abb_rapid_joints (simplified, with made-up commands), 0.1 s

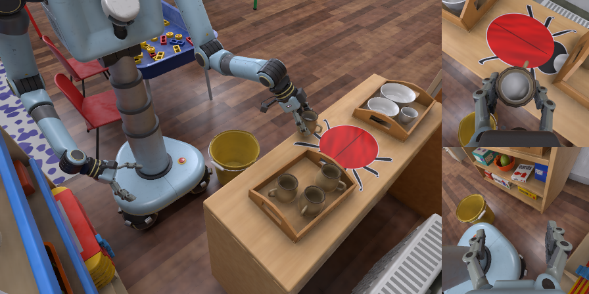R joints -23 10 93 65 -49 109, 289 -162 570, 42 63 -66, 70 -68 -20, 104. L joints 21 7 92 -15 -76 34, 593 366 766, 52 36 -78, 57 -82 0, 62. Torso joints 387. Camera 936 -272 1416, -52 41 -75, 63 78 -1
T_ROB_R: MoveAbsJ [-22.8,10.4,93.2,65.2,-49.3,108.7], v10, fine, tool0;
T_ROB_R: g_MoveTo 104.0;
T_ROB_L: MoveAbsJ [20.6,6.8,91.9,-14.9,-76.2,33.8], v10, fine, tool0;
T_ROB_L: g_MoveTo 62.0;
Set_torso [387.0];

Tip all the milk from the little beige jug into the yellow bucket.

T_ROB_R: MoveAbsJ [-22.8,10.4,93.3,65.2,-49.3,108.6], v10, fine, tool0;
T_ROB_L: MoveAbsJ [17.3,7.6,100.5,-14.0,-81.6,32.9], v400, fine, tool0;
T_ROB_L: g_MoveTo 47.6;
